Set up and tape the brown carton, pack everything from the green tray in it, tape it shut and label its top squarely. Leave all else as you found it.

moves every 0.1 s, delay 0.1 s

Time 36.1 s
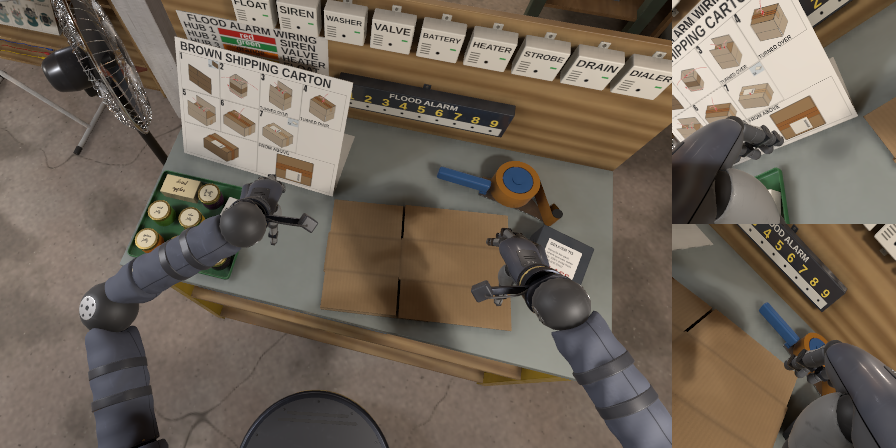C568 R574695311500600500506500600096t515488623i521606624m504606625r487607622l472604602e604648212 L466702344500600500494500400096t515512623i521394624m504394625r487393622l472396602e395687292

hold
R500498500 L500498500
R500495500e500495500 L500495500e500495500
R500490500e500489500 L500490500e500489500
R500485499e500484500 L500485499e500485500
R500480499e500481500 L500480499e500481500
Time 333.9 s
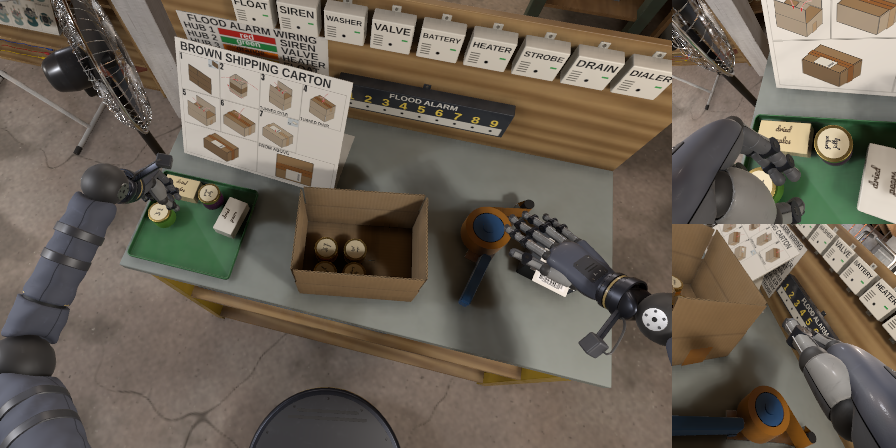C568 R589687308488597519449478583027t555604574i526641600m504651606r483644598l460623585e625625205 L406712356528594483534473410014t515469625i524443626m506437625r490460566l478461559e374669266

Lt500495500m500505500
Lt500495500m500505500
L499500500t500502500i500495500m500498500
L497501500500499500500t500512500i501483501m500488500
L494501501500498500500t500520500i501478501m500481500
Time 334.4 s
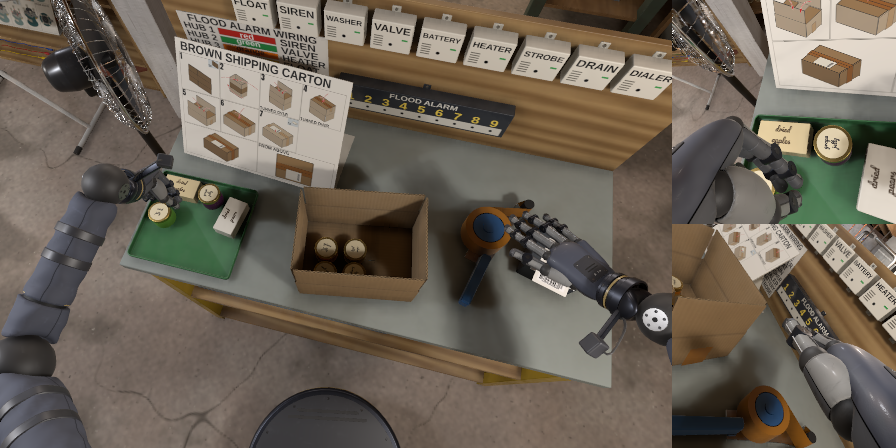C568 R589687308488597519449477583027t555604574i526641600m504651606r483644598l460623585e625625205 L406712356528594483534473410002t515463625i524449625m506444625r490460566l478461559e374669266

L492502502500498501500t500525500i501471500m500476500
L491502502500498501500t500527500i499474500m500473500
L491502501500498500500t500522499i499477499m500478499
L491502501500497500500m500487499
L491502502500497501500
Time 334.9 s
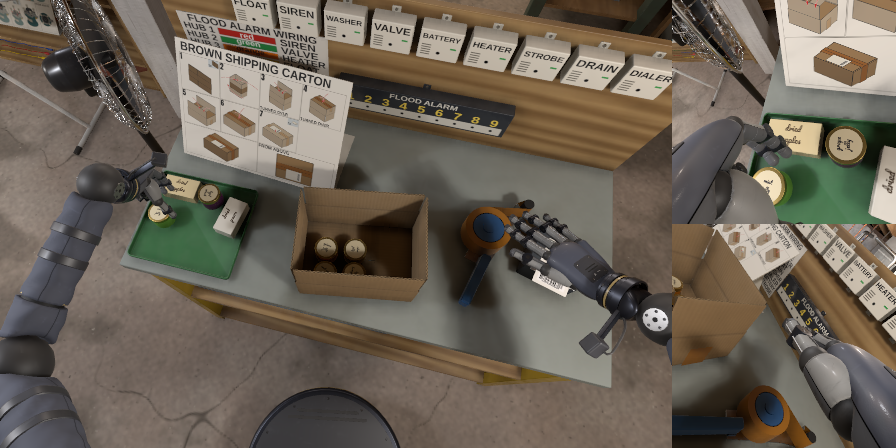C568 R589687308488597519449477583027t555604574i526641600m504651606r483644598l460623585e625625205 L402713357528595484537474411073t515497625i524410626m506409626r490460566l478461559e374669266

L491502502501498501500m500499500
L491502502501498501500
L490503501500497501500
L490502502500497500500
L490502502500497500500
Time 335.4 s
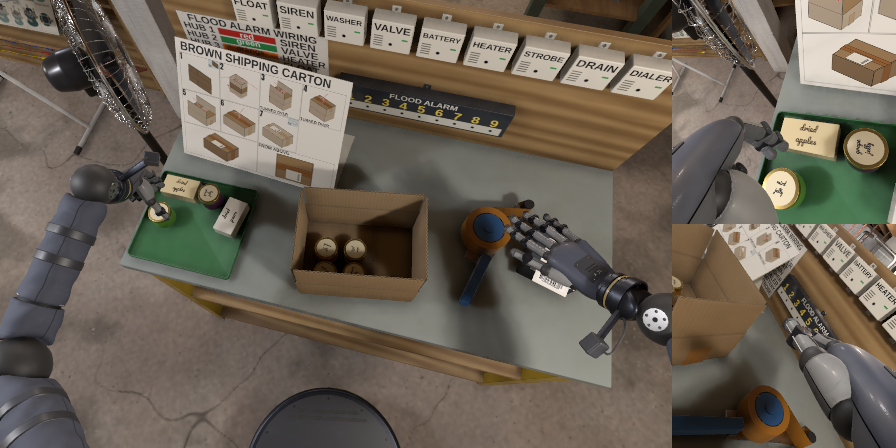C568 R589687308488597519449477583027t555604574i526641600m504651606r483644598l460623585e625625205 L397714358528595486542475413084t515503624i524404625m506404625r490460566l478461559e374669265

L491502502500497501500
L491502502500497501500
L492502502
L492502501501498501500
L492502501501498501500
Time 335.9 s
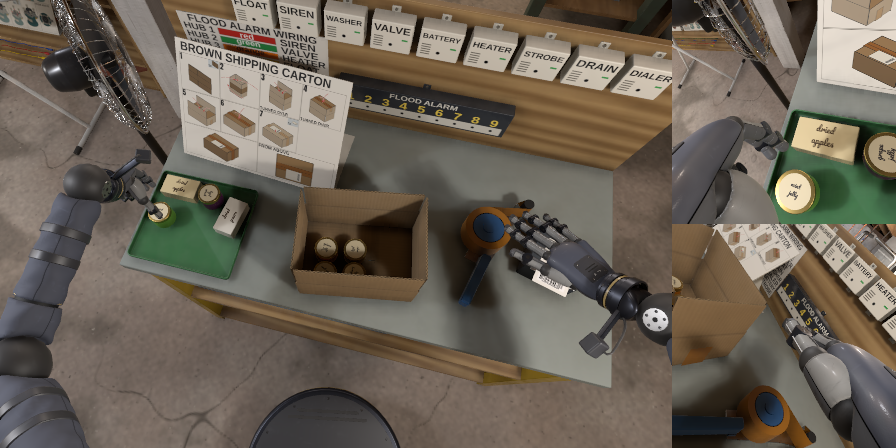C568 R589687308488597519449477583027t555604574i526641600m504651606r483644598l460623585e625625205 L392715359528595487546475415084t515503624i524404625m506404625r490460566l478461559e373669265

L492502501500498500500
hold
L499500501500499500500
hold
hold
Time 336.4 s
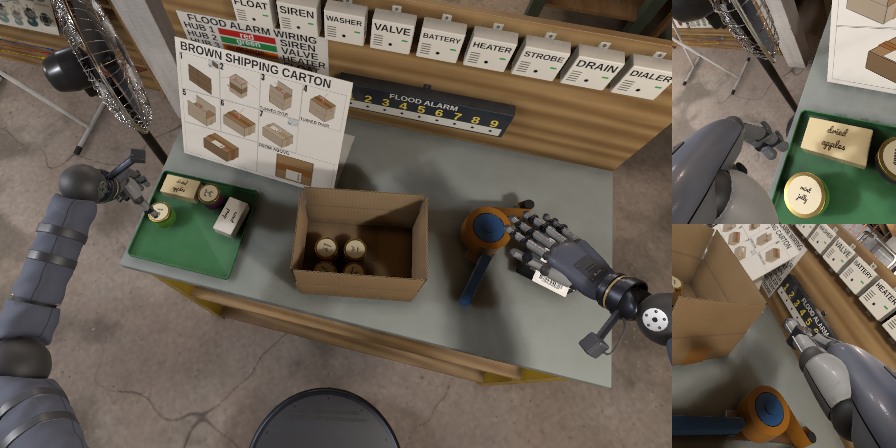C568 R589687308488597519449477583027t555604574i526641600m504651606r483644598l460623585e625625205 L389716360528595488549476416084t515503624i524404625m506404625r490460566l478461559e373669265

L500513499t500494500i500504500m500504500
L499527499t500493500i500505500m500506500
L499532499t500493500i500505500
L499529500t500493500i500505500m500505500
L500525500t499493500i500506500m500505500
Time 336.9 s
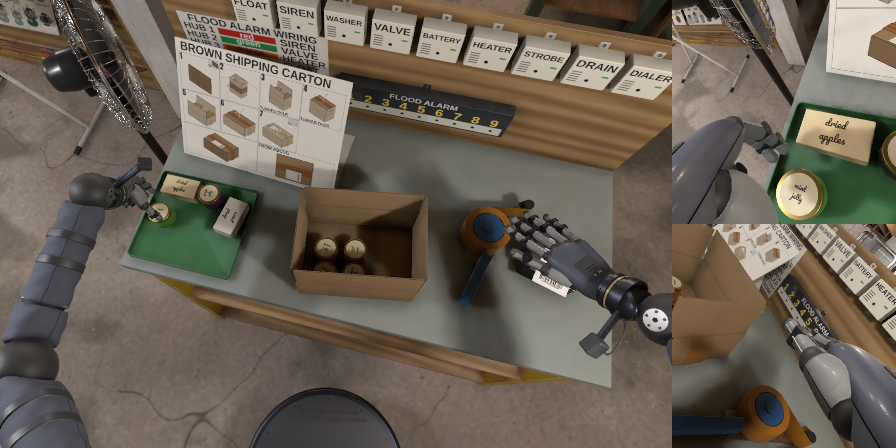C568 R589687308488597519449477583027t555604574i526641600m504651606r483644598l460623585e625625205 L389725360528595488549475417073t516497624i524409625m506409625r490460566l478461559e375672265

L501521499t499494500i500505500m500505500
L500516499t500494500i500505500m500505500
L500510500t500495500i500505500m500505500
L500505500t500500501i500505500m500505500
L500502500i500505500m500505500
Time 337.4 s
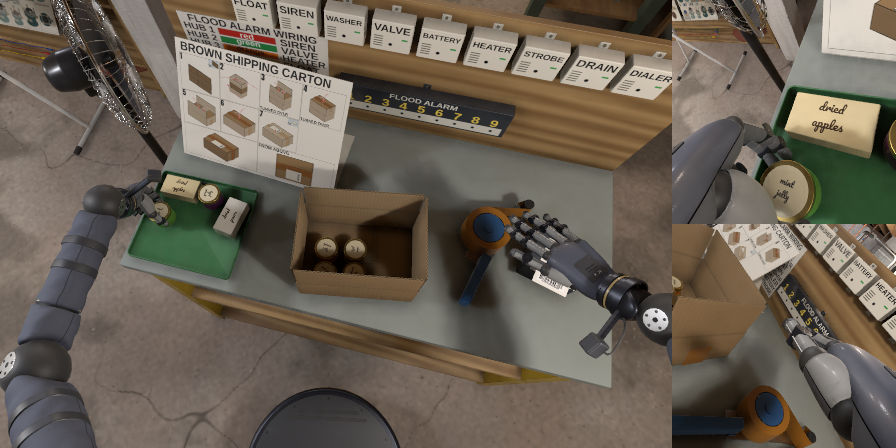C568 R589687308488597519449477583027t555604574i526641600m504651606r483644598l460623585e625625205 L389735360528595488549475417057t515488624i524417625m506416625r490460566l478461559e377675265

Lt500502500i500505500m500505500
Li500505500m500505500
Li500505500m500499500
Lt500501500i500505500
Lt500499500i499500500m500500501
